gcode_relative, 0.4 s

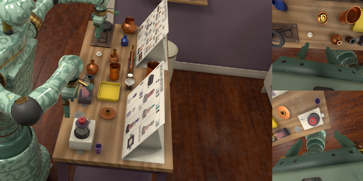R 401 -130 1000, 0 0 -100, 0 -100 0, 110. L 385 506 952, 1 0 -100, -9 -100 0, 56. Base. Camera 700 -1177 2066, -3 75 -66, 98 14 11

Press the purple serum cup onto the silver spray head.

T1 G91 G1 X9.1 Y-1.8 Z-8.7 A0.1 B0.4 C-2.7 S110.0
